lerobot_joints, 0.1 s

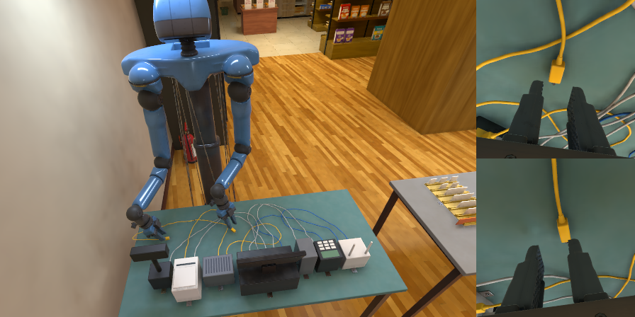R joints 21 3 84 21 -94 -109, 428 -264 56, 1 37 -93, -100 2 0, 28. L joints -31 -7 94 -21 -81 74, 407 110 56, 28 25 -93, -66 76 0, 28. Torso joints 835. Base. Camera 1207 114 1195, -76 5 -64, 11 99 -5
{"right_j1.pos": 20.8, "right_j2.pos": 2.9, "right_j3.pos": 83.8, "right_j4.pos": 20.7, "right_j5.pos": -94.1, "right_j6.pos": -109.4, "right_grip.pos": 30, "left_j1.pos": -31.3, "left_j2.pos": -7.0, "left_j3.pos": 94.4, "left_j4.pos": -21.2, "left_j5.pos": -81.0, "left_j6.pos": 74.4, "left_grip.pos": 30, "t1.pos": 835.1, "forward.pos": 0.0, "left.pos": 0.0, "turn_left.pos": 0.0}

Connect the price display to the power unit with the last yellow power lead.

{"right_j1.pos": 21.0, "right_j2.pos": 2.3, "right_j3.pos": 81.7, "right_j4.pos": 20.5, "right_j5.pos": -92.0, "right_j6.pos": -111.4, "right_grip.pos": 21, "left_j1.pos": -31.3, "left_j2.pos": -6.5, "left_j3.pos": 90.9, "left_j4.pos": -21.4, "left_j5.pos": -78.3, "left_j6.pos": 75.5, "left_grip.pos": 21, "t1.pos": 835.0, "forward.pos": 0.0, "left.pos": 0.0, "turn_left.pos": 0.0}
